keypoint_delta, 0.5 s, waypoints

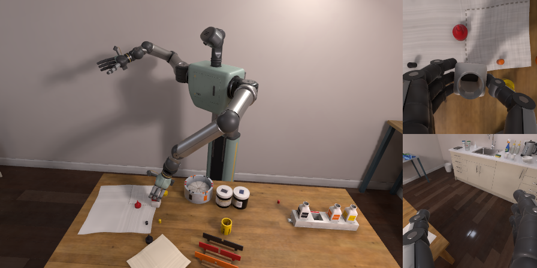R -573 399 1483, -75 34 -57, -61 -3 79, 126, tips 0 -75 145, 23 74 147, 0 74 147, -23 74 147. L -200 924 974, -40 92 3, 12 2 99, 40, tips 0 30 144, 23 -28 146, 0 -28 146, -23 -28 146. Base. Camera 1007, 2 49 87, 100 -5 0

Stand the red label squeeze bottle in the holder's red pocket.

R500500500499500500500500500 L533455500481496466496493495t500485496i500507499m500510498r500507499 B500500500
